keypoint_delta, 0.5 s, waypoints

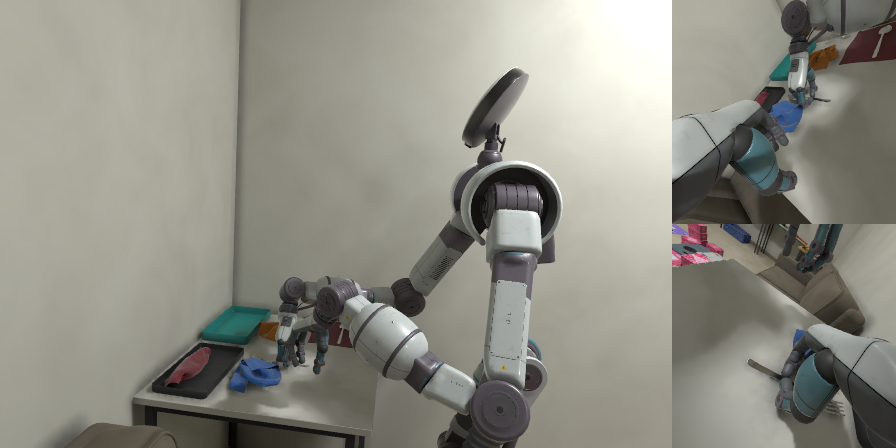R -124 701 1461, 0 100 1, -15 1 -99, 0, tips 24 45 133, 28 67 135, 9 54 84. L -45 574 1214, 0 100 0, 73 0 -68, 48, tips 21 -24 153, 30 -92 154, 6 -93 154. Base. Camera 704, 1 14 99, 100 -6 0

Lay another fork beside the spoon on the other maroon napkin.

R503455502499500501499500501t500503499i500498499m500500500 L500499500503501497496501503t500500500i500500500m500500500 B500500500
